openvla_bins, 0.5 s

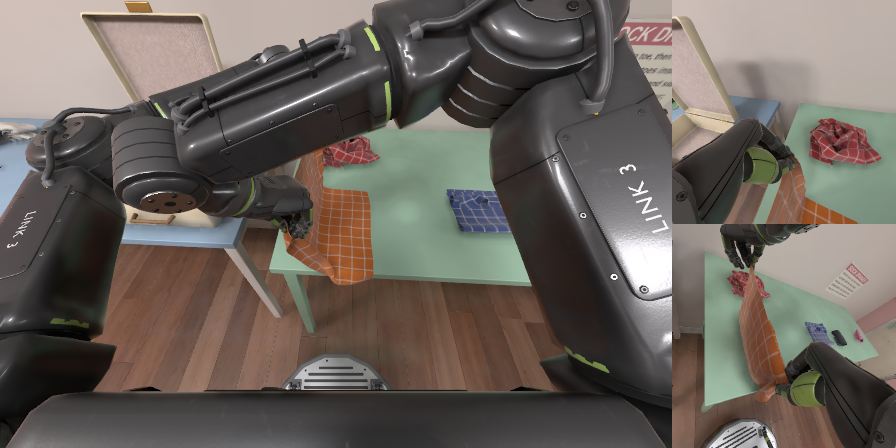R -90 2 403, -2 60 80, 70 -56 44, 0, tips 14 44 125, 21 51 126, 5 50 126, -12 46 122, -28 49 110. L -69 -264 603, 37 35 86, 57 65 -51, 0, tips 19 -43 125, 22 -54 127, 7 -44 124, -13 -47 121, -28 -49 110. Base. Head 0 52. Camera 720, 0 -61 -79

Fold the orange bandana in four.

104 141 147 134 119 126 0 128 128 128 128 128 128 128 128 128 128 128 128 128 128 128 104 142 148 127 122 127 0 128 128 128 128 128 128 128 128 128 128 128 128 128 128 128 128 128 128 128 128
